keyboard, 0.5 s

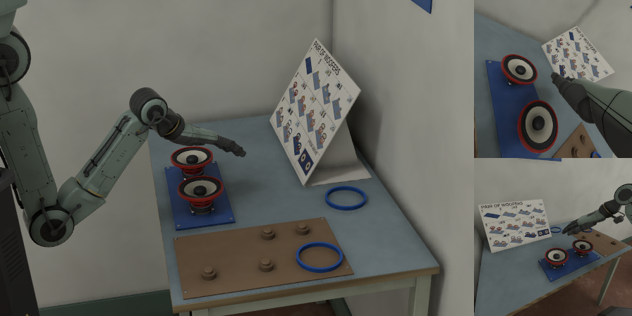R -131 894 1568, 11 99 -9, 70 -2 71, 30, tips 73 123 88, 34 169 120, 6 177 129, -22 168 122. Base. Camera 999, -2 48 88, 100 5 0

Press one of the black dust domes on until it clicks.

> x30 thumb -46 -67 10 index -10 -106 26 middle 2 -123 -38 ring 9 -120 -36
